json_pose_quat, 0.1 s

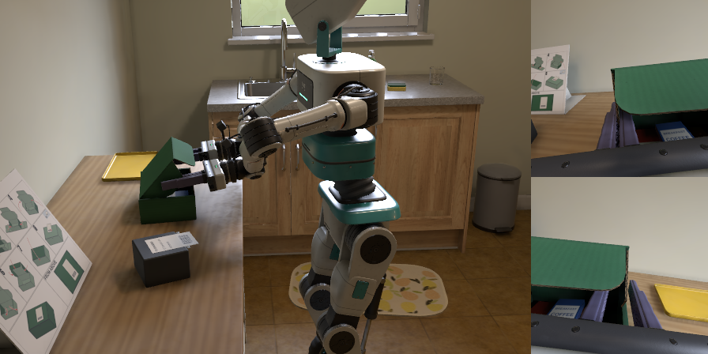R 575 -110 114, 99 -3 -12, -4 -100 -4, 35. L 579 108 113, 99 3 -12, 4 -100 4, 2. Base. Camera 562 1748 727, -15 -93 -35, -98 17 -2
{"right": {"position": [0.575, -0.110, 0.114], "rotation": [0.004, -0.748, 0.028, -0.663], "gripper": 0.035}, "left": {"position": [0.579, 0.108, 0.113], "rotation": [0.002, 0.749, 0.025, 0.663], "gripper": 0.002}, "base": [0.000, 0.000, 0.000]}

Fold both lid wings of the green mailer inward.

{"right": {"position": [0.536, -0.114, 0.119], "rotation": [0.003, -0.748, 0.028, -0.663]}, "left": {"position": [0.580, 0.109, 0.112], "rotation": [0.001, 0.749, 0.026, 0.662], "gripper": 0.000}}
